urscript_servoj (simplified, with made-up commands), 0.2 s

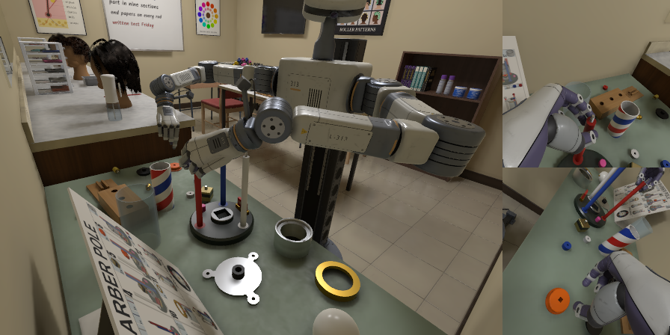R joints 97 92 -102 112 116 -59 -59, 420 -380 107, 6 -3 -100, 38 93 0, 15, tips 15 25 124, 16 68 125, 6 43 74, -10 40 66, -22 39 59. L joints 85 39 -82 95 94 -40 50, 593 -4 213, -23 -67 -71, -95 32 0, 14, tips 15 -32 125, 24 -62 126, 7 -61 126, -10 -40 66, -22 -39 60. Torso joints 576. Base. Camera 932 446 470, -69 -58 -44, -66 75 5
right: servoj([1.6890, 1.6119, -1.7889, 1.9560, 2.0227, -1.0327, -1.0236])
right: rq_move(215)
right: set_thumb([0.015, 0.025, 0.124])
right: set_index([0.016, 0.068, 0.125])
right: set_middle([0.006, 0.043, 0.074])
right: set_ring([-0.010, 0.040, 0.066])
right: set_little([-0.022, 0.039, 0.059])
left: servoj([1.4792, 0.6757, -1.4297, 1.6604, 1.6413, -0.7007, 0.8668])
left: rq_move(218)
left: set_thumb([0.015, -0.032, 0.125])
left: set_index([0.024, -0.062, 0.126])
left: set_middle([0.007, -0.061, 0.126])
left: set_ring([-0.010, -0.040, 0.066])
left: set_little([-0.022, -0.039, 0.060])
set_torso([0.576])
set_base([0.000, 0.000, 0.0000])

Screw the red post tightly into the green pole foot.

right: set_thumb([0.015, 0.026, 0.124])
right: set_index([0.015, 0.068, 0.125])
right: set_middle([0.006, 0.044, 0.073])
right: set_ring([-0.010, 0.041, 0.066])
left: rq_move(224)
left: set_thumb([0.015, -0.032, 0.124])
left: set_index([0.024, -0.057, 0.126])
left: set_middle([0.007, -0.060, 0.126])
left: set_ring([-0.010, -0.040, 0.065])
left: set_little([-0.021, -0.039, 0.060])
